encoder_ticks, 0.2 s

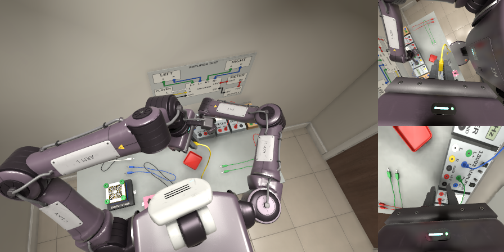R joints 97 30 -125 84 -61 3 -145, 541 -213 969, 7 -9 -99, 94 34 3, 27. L joints 147 22 -84 103 -68 61 -101, 286 -65 1454, -8 -35 -93, -87 47 -10, 11. Torso joints 872. Base. Camera 45 6 2067, 44 -10 -89, -21 -98 0
3149,2386,627,3002,1352,2077,398,27,3718,2302,1088,3223,1270,2746,902,11,872,0,0,2048

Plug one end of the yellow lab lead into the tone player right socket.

3157,2417,616,3005,1359,2080,369,27,3711,2259,1070,3177,1264,2774,901,0,872,0,0,2048
